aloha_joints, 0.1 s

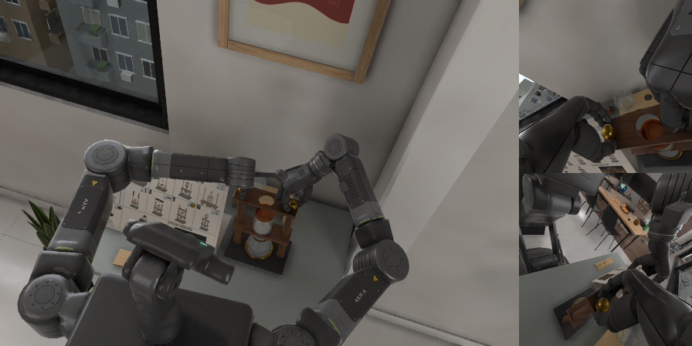R joints 78 36 -61 70 110 -99 -76, 496 -185 1044, -1 0 -100, -41 91 0, 22, tips 16 26 125, 24 62 126, 6 64 126, -10 40 66, -21 39 59. L joints 94 9 -90 90 56 -92 93, 513 -37 1044, 0 0 -100, -98 -21 0, 31, tips 14 -24 124, 24 -69 126, 6 -69 125, -10 -40 65, -21 -39 58. Torso joints 339. Base. Camera -253 -151 2037, 64 6 -76, 20 -98 9
[1.643, 0.155, -1.578, 1.579, 0.979, -1.607, 1.622, 0.32, 0.014, -0.024, 0.124, 0.024, -0.069, 0.126, 0.006, -0.069, 0.125, -0.010, -0.040, 0.065, -0.021, -0.039, 0.058, 1.355, 0.621, -1.072, 1.221, 1.915, -1.734, -1.334, 0.23, 0.016, 0.026, 0.125, 0.024, 0.062, 0.126, 0.006, 0.064, 0.126, -0.010, 0.040, 0.066, -0.021, 0.039, 0.059, 0.339, 0.000, 0.000, 0.000]

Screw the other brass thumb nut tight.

[1.633, 0.275, -1.568, 1.651, 1.019, -1.346, 1.234, 0.32, 0.014, -0.024, 0.124, 0.024, -0.069, 0.126, 0.007, -0.070, 0.125, -0.010, -0.041, 0.066, -0.021, -0.039, 0.059, 1.308, 0.761, -1.067, 1.445, 1.843, -1.463, -0.927, 0.05, 0.016, 0.040, 0.122, 0.023, 0.059, 0.124, 0.006, 0.059, 0.124, -0.010, 0.040, 0.064, -0.021, 0.039, 0.058, 0.340, 0.000, 0.000, 0.000]
